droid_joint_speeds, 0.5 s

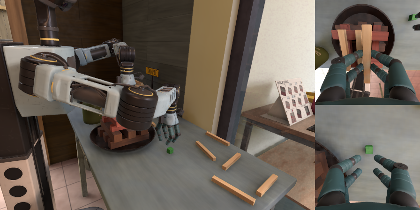R joints 76 36 -86 92 -101 86 -56, 493 -137 926, 0 0 -100, 39 -92 0, 28, tips 19 -22 131, 19 22 131, -19 22 131, -19 -22 131. L joints 106 29 -94 120 -76 86 17, 341 39 1059, 0 1 -100, 28 -96 -1, 11, tips 19 12 130, 19 -15 131, -19 -15 130, -19 13 130. Torso joints 739. Base. Camera 219 -776 1321, 31 90 -32, 95 -31 5

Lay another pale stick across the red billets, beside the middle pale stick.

[-0.01, 0.00, -0.01, -0.02, -0.01, -0.02, -0.01, 0.75, 0.000, 0.000, 0.000, 0.000, 0.000, 0.000, 0.000, 0.000, 0.000, 0.000, 0.000, 0.000, -0.08, -0.10, -0.07, -0.04, -0.11, -0.07, 0.04, 1.00, 0.000, 0.000, 0.000, 0.000, 0.000, 0.000, 0.000, 0.000, 0.000, 0.000, 0.000, 0.000, 0.000, 0.000, 0.000, 0.000]
